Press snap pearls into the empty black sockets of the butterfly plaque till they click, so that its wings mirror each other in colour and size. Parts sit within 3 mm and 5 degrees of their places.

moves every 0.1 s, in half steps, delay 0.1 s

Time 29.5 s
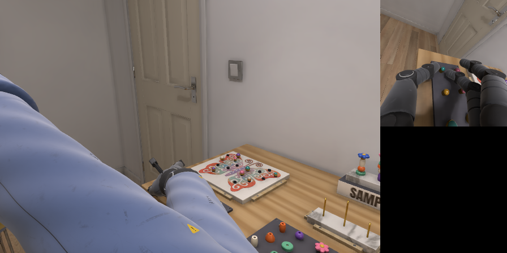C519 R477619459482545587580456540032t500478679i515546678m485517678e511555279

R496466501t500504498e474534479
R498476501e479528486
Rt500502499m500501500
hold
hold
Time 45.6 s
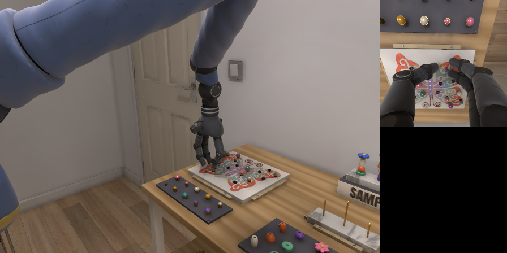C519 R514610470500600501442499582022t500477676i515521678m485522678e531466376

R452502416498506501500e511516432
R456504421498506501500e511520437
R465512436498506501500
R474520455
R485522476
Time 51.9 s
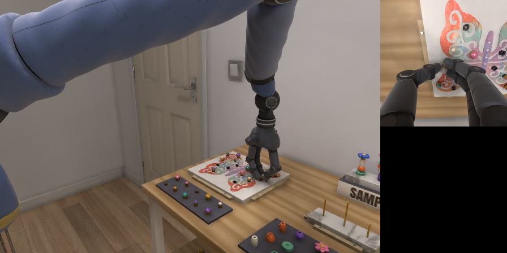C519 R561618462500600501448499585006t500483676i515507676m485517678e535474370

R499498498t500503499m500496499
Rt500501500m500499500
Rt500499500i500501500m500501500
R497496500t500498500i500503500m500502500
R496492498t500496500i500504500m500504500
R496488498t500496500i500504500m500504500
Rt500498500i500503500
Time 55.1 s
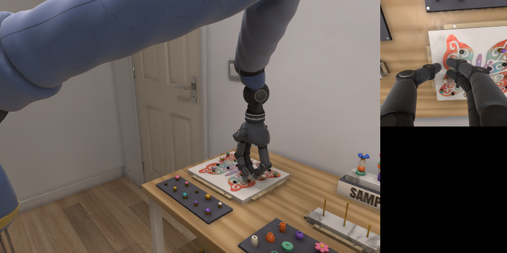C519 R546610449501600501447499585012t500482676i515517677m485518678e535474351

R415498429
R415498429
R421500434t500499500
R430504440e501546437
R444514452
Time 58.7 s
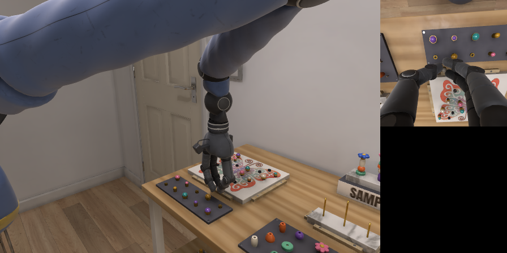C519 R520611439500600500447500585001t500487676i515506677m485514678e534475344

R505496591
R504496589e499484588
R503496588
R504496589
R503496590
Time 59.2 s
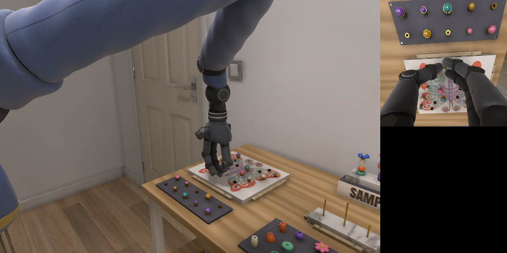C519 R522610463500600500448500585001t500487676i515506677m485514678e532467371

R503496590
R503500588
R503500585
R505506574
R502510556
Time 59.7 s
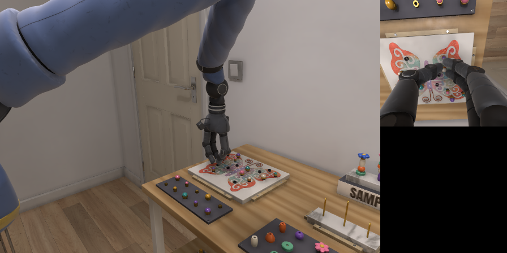C519 R524611485500600500448500585001t500487676i515506677m485514678e528465390

R501516534
R499518516
R498516501
R498510497
hold
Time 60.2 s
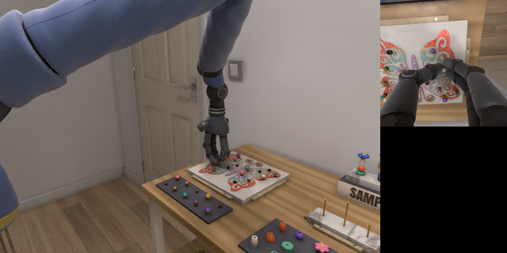C519 R524616491500600500448500585001t500487676i515506677m485514678e527468399

R497500500
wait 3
R497498500
hold
R497502500
R497504500
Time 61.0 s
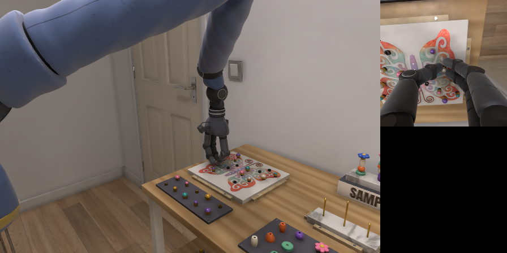C519 R524617491500600501448499585001t500487676i515506677m485514678e527468400

hold
R497500500
hold
hold
hold
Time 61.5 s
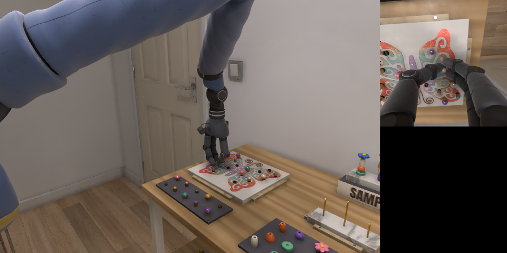C519 R524618491500600501448499585001t500487676i515506677m485514678e527469400

R497498500t500501500m500497499
Rt500500499m500499500
Rt500499500i500502500m500502500
R497494500t500497500i500503500m500503500
R497490500t500496500i500505500m500505500
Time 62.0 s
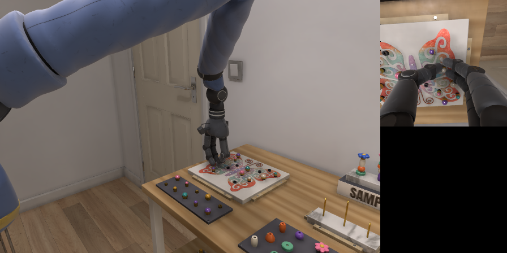C519 R524618492500600501448499585004t500485676i515508677m485516678e527469400

R496488498
R496490498i500507501m500501500
Rm500499500
Ri500505501
hold
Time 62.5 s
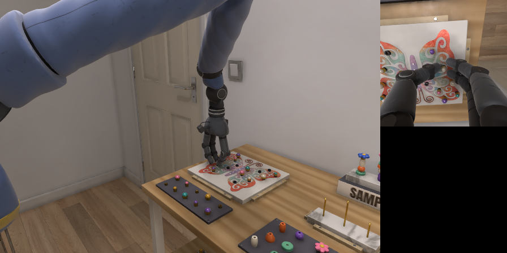C519 R524616491500600501448499585012t500482676i515515678m485518678e527468400

Rt500503500i500496500m500496500
Rt500504500m500495500
Ri500495500m500495500
R500498500t500504500i500495500m500494500
Rt500504500i500495500m500494500
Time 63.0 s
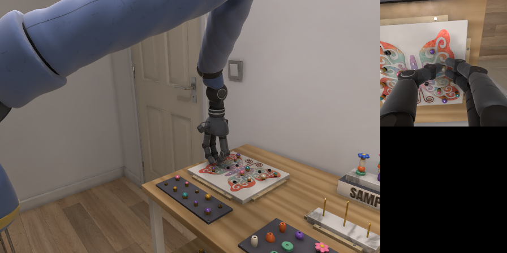C519 R524616492500600501448499585003t500486676i515511678m485513678e527468400

Rt500504501m500494500
Rt500499500i500499500m500498499
R496504498t500504498i500497499m500495498
R496510498
R496514498t500506498i500496499m500495498
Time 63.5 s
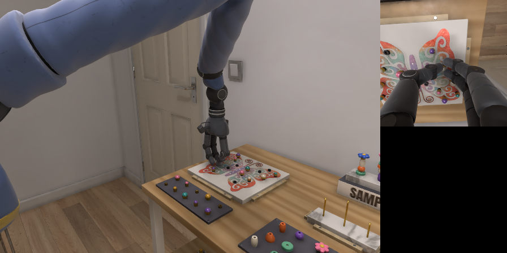C519 R524617492500600501448499585000t500488676i515506678m485510678e527469400

R496516498
hold
Rm500494499
R498514497
hold
R496510498t500503499m500495499
R496496498t500501500m500498500e505510496
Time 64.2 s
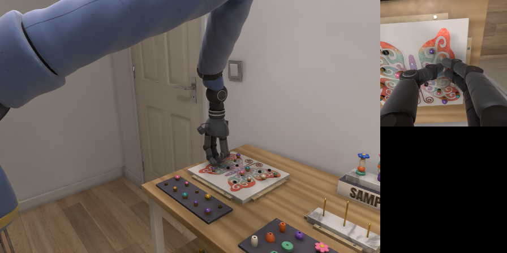C519 R524618492500600501448499585000t500488676i515504677m485511678e527469400

R495478496498502501500t500499500i500501500m500501500
R478464487500506500500t500498500i500503500m500502500
R458456477500510500500t500496500i500504500m500504499
R440468467500512500500t500489501i500515501m500510500
R433484463500512500500i500515501m500510500
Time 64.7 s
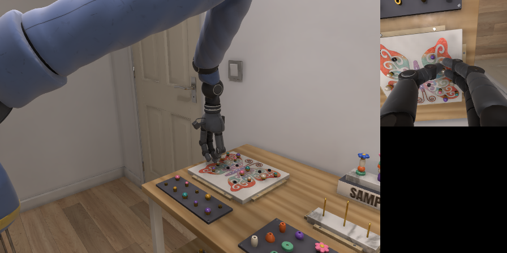C519 R517611488500600501453499588005t500484676i515509677m485514678e527466394

R430494463500512500500
R430496463498512501500
R429498461498512501500i500503500
R429498461498512501500
R429500461498512501500
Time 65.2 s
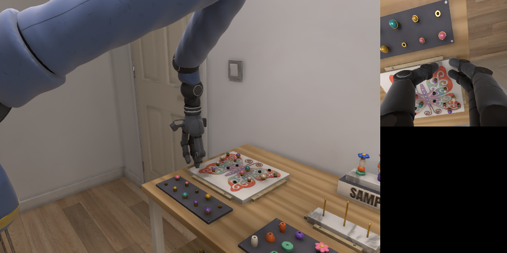C519 R499610478500600501463499593022t500477677i515521678m485522678e528464391

R430502463498512501500e506512495
R440512467500510500500e507518500
R454520475500510500500
R474522485
R488516494
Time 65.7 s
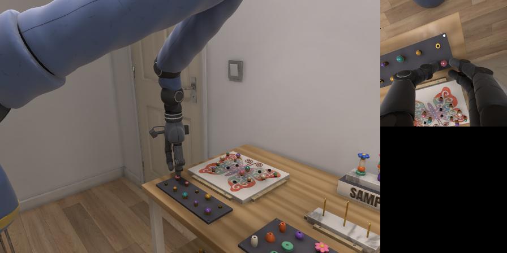C519 R486614471501600501472499596023t500477677i515522678m485522678e528466391

R496508498
hold
hold
hold
R496512501
R496524501
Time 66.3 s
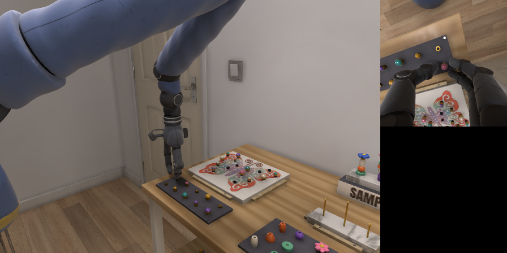C519 R485616470500600501472499596023t500477677i515522678m485522678e529468393

R497524500
R499512498
R499502498
hold
R497498500
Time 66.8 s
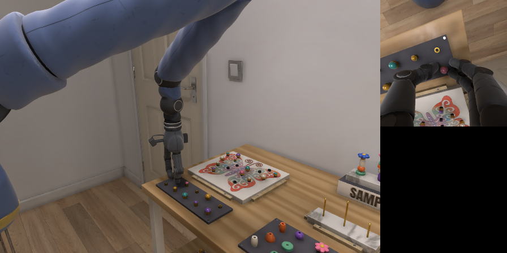C519 R485621470500600501472499596023t500477677i515522678m485522678e529470395

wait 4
R497498500
hold
hold
Rt500506500i500495500m500495500
hold
Rm500495500
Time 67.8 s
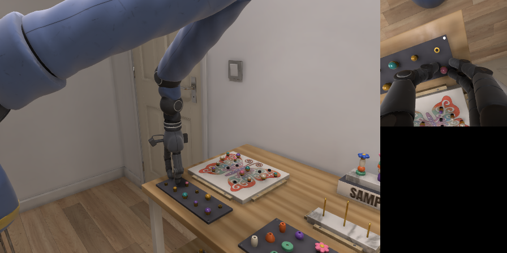C519 R485621470500600501472499596016t500480677i515519678m485519678e529470395

Rt500506500i500495500m500494500
Rt500506500i500495500m500499500
Rt500501499
R497500500t500500499i500495500
Ri500495500
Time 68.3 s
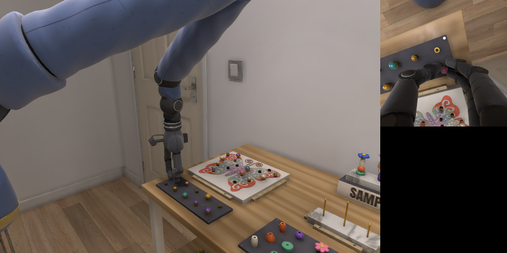C519 R485621470500600501472499596010t500483677i515513678m485518679e529470395

Ri500495500
Rt500501500i500500499
Rt500504499i500499499m500496499
Rt500505498i500499499m500495498
R497492500
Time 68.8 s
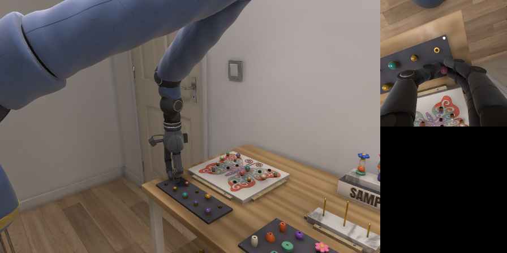C519 R485621470500600501471499596008t500483677i515509677m485518679e529470395

R497482500
R504466502500506500500
R515452504500516500500
R536454511500524500500
R561466522500528500500
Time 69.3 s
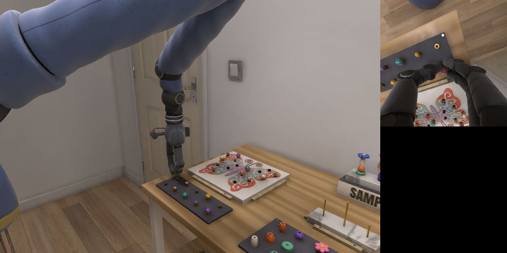C519 R488614471500600501479499598007t500484676i515508677m485518678e529467391

R583480528498530501500e510512477
R597490533500530500500e511518484
R600496533499528498500e509518496
R600498533500528497500
R596498531500530497500
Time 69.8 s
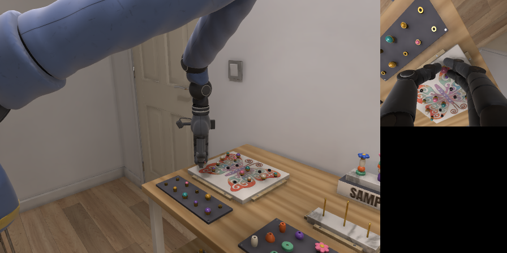C519 R514610480499600501508500600007t500484676i515508677m485518678e531469387

R588500527500530497500
R572504523500526497500
R553512518500524497500
R533518510502518499500
R512518503
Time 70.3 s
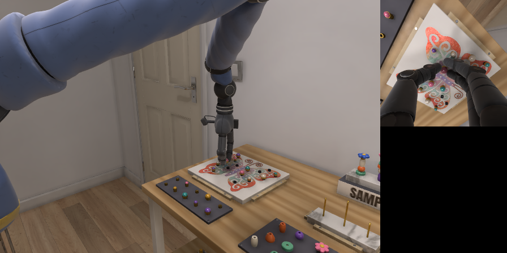C519 R532613485500600500531500595007t500484676i515508677m485518678e531473389

R502516499
R496510498
hold
R497498500
hold
hold
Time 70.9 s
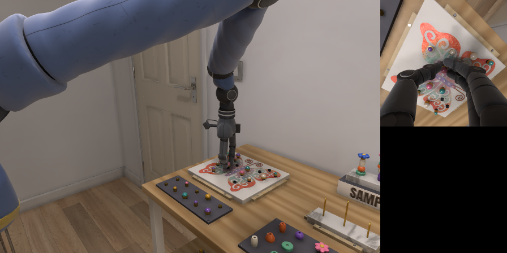C519 R532616485500600501531499595007t500484676i515508677m485518678e532474390

R498498501
R498500501
R498502501
R497504500
hold
R498500497
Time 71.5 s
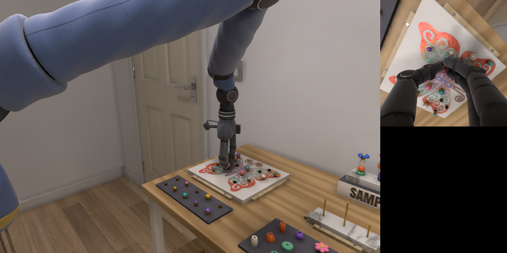C519 R533618486500600501531499595007t500484676i515508677m485518678e532475391

hold
R497498500
hold
hold
Rt500502499m500496499
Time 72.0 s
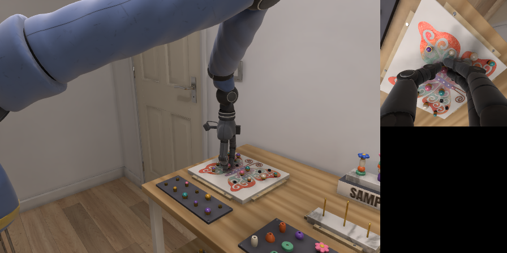C519 R533618486500600501531499595007t500484676i515508677m485518678e532475391

R497500500t500501500m500499500
R497498500t500499500i500501500m500501500
R499496498t500498500i500503500m500503500
R499492498t500497500i500504500m500504500
R499488498t500496500i500505500m500504500
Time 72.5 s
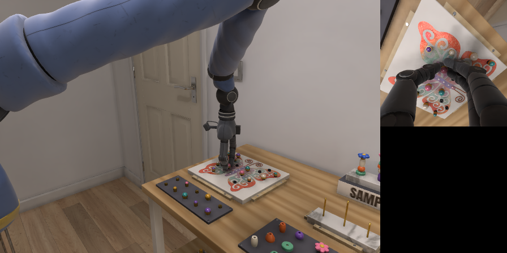C519 R533618486500600501531499595010t500482676i515510677m485520678e532475391

Rt500497500i500506500m500502500
R497492500i500508501m500499500
hold
R497496500
Rt500504500i500497501m500496500
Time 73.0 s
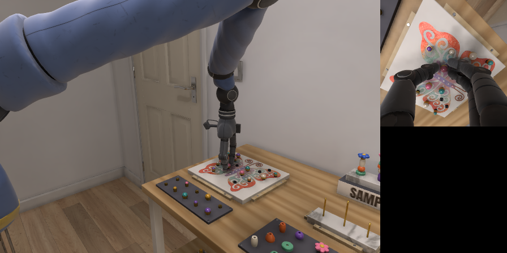C519 R533617486500600501531499595018t500479676i515518678m485521678e532474390

R497496500m500495500
Rt500504500i500495500m500495500
Rt500504500i500496500m500494500
Rt500502499i500497499m500498499
Rt500504498i500496498m500496498
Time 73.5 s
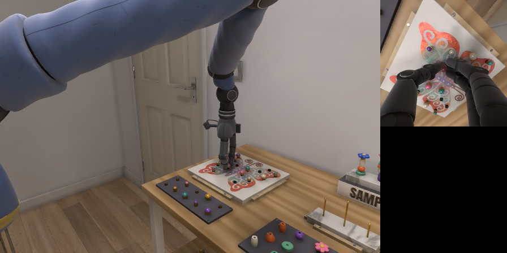C519 R533616486500600501531499595008t500484676i515513678m485515679e532474390

hold
R497502500t500504499i500497499m500496499
R497508500
R497512500
R499516498
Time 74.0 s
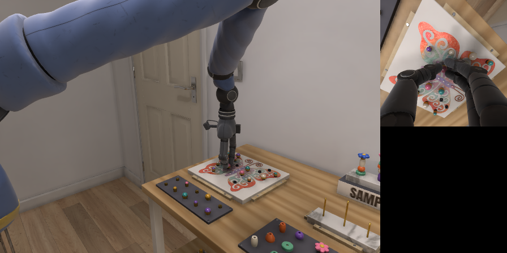C519 R533617486500600501531499595003t500486675i515510677m485514677e532475391

R498516497
hold
hold
R498496497t500501500m500499500
R495478496t500500501m500499500
R478466487t500499500i500502500m500501500
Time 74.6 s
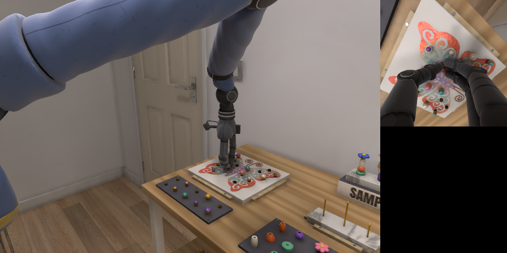C519 R533617486500600501531499595004t500486675i515510677m485514678e532474390

R458458474t500497500i500503500m500502500
R440468460i500504500e505494466
R431482454t500497500i500506501m500502500e506502468
R428496454t500497500i500506501m500502500e505506476
R427498455t500497501i500505501m500502500e503504480
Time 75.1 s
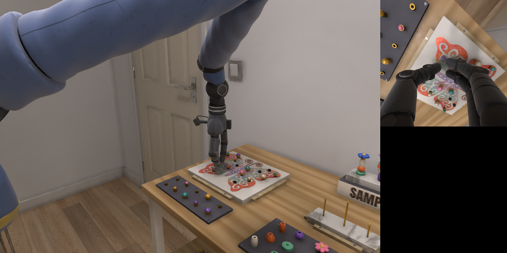C519 R522610479501600502531498595009t500483676i515513677m485516678e532471383

R427498455e504504479
R425496453498500501500e504504479
R427498452e504506482
R428504454e505510486
R440514463e505514496
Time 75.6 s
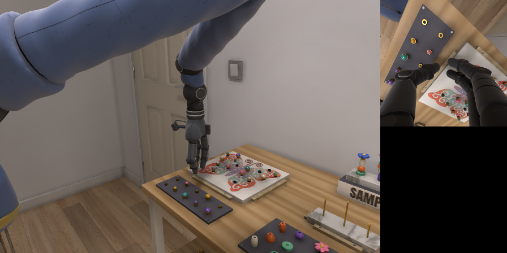C519 R503611467501600501531499595015t500480676i515518678m485518678e533471377

R455520473e505516504
R474520485
R487516492
hold
R499502498
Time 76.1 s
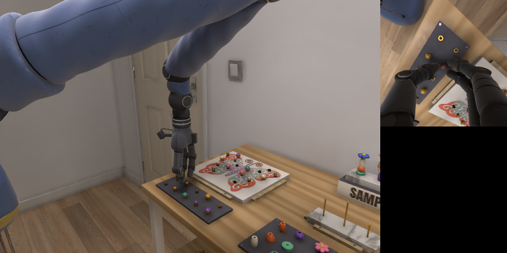C519 R493616461500600501531499595016t500480676i515518678m485518678e534473377

hold
hold
R497510500
R498520501
R500520500
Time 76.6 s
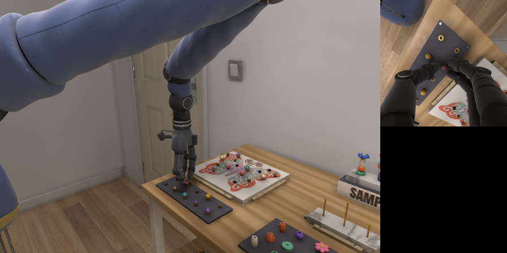C519 R493617461500600501531499595016t500480676i515518678m485518678e534474378

R499512498
hold
hold
R497498500
hold
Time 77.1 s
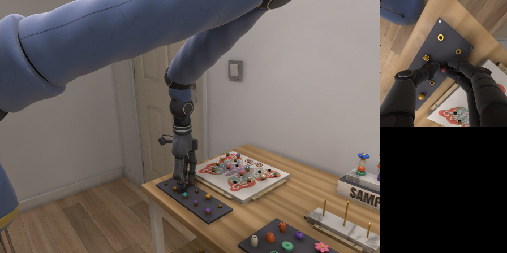C519 R494621461500600501531499595016t500480676i515518678m485518678e534476379

Rt500504500i500497500m500497500
Rt500505500i500496500m500496500
Rt500505500
Rt500505500i500496500m500496500
Rt500505500i500496500m500496500
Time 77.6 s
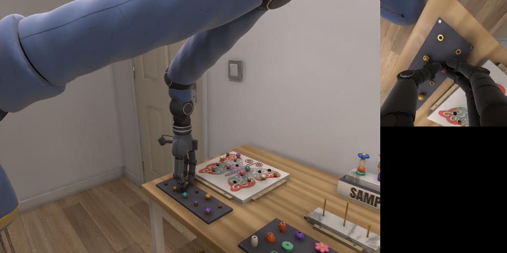C519 R494621461500600501531499595008t500485677i515515678m485515678e534476379

Rt500499500m500501500
Rt500499500i500496501
Ri500496501
Ri500496500
Rt500503499i500499499m500498500
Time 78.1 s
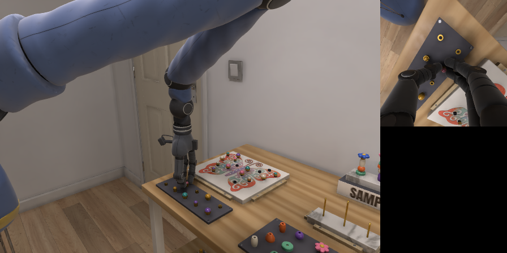C519 R494621461500600501531499595005t500485677i515509679m485516678e534476379

R499496498t500505498i500499498m500496499
R499486498
R500474500m500496499
R510460503
R523452508
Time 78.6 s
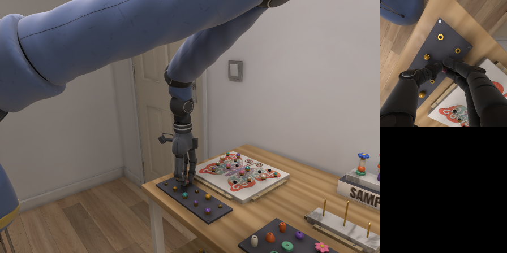C519 R494619461500600501531499595002t500487676i515508677m485515678e534474378

R550458513
R574472519e504504475
R588488521e505512484
R594496522e504512492
R594496522e503508500
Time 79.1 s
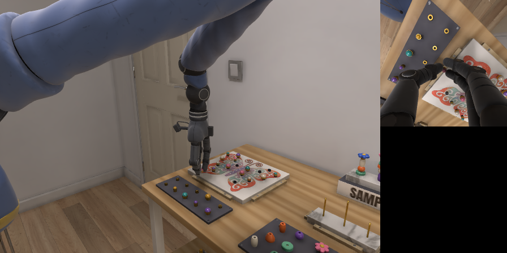C519 R512611465499600501531500595002t500487676i515508677m485515678e534473371

R592496523e502508506
R592496523e501508512
R591498522e500506517
R594496522e502508519
R591496522
